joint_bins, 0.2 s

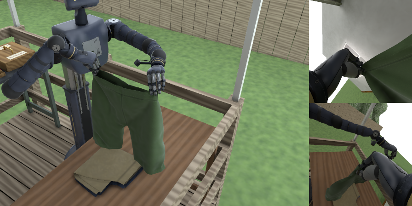R joints 66 69 -24 120 112 -82 5, 406 -227 544, 2 25 -97, 62 76 21, 0, tips 16 42 124, 21 51 126, 5 48 126, -12 47 122, -28 49 109. L joints 86 -3 -62 47 89 -26 -32, 737 -185 543, 50 -53 -68, -28 65 -71, 0, tips 15 -39 125, 21 -51 126, 5 -48 126, -12 -47 122, -28 -49 109. Torso joints 813. Base. Camera 1376 -970 1224, -51 63 -59, 77 63 2

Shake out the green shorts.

128 128 128 128 128 128 128 0 128 128 128 128 128 128 128 128 128 128 128 128 128 128 128 128 128 128 128 128 128 128 0 128 128 128 128 128 128 128 128 128 128 128 128 128 128 128 128 128 128 128
